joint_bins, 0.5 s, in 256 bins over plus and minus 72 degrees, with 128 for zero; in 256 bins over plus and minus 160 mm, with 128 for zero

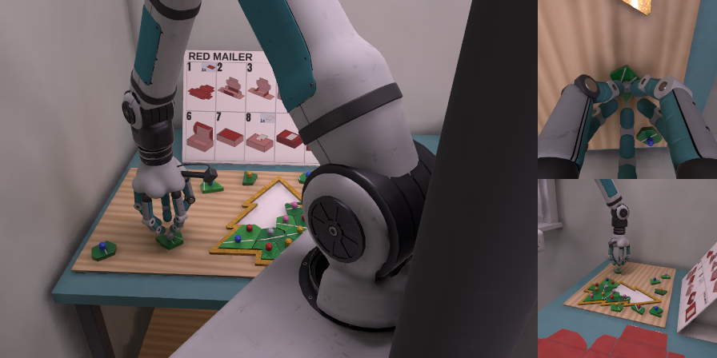R joints 11 33 115 0 32 -78, 521 -89 844, -1 0 -100, 40 92 0, 25, tips 0 -20 147, 19 -6 146, 12 16 147, -12 16 147, -19 -6 147. Torso joints 678. Base. Camera -73 354 1412, 51 -67 -55, -80 -60 0

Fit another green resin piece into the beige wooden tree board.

128 134 127 128 123 128 11 128 137 127 122 130 128 124 122 127 133 122 127 136 131 127 128 128 128 128
